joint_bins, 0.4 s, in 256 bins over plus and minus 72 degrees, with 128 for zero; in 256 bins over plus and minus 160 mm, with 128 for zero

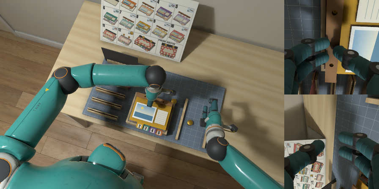R joints 63 96 -72 137 -153 47 82, 466 -298 966, 76 11 -64, -63 -10 -77, 19, tips 0 -18 146, 12 17 147, -12 17 146. L joints 86 16 -64 79 75 -96 77, 444 -72 913, 0 0 -100, -100 -1 0, 4, tips 0 10 144, 12 -11 145, -12 -11 146. Torso joints 480. Base. Camera 165 -121 1839, 29 10 -95, 31 -95 0

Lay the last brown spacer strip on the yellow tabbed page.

128 128 128 128 128 128 128 38 128 128 128 128 128 128 128 128 128 127 128 127 128 127 129 128 3 128 128 128 128 128 128 128 128 128 128 128 128 128
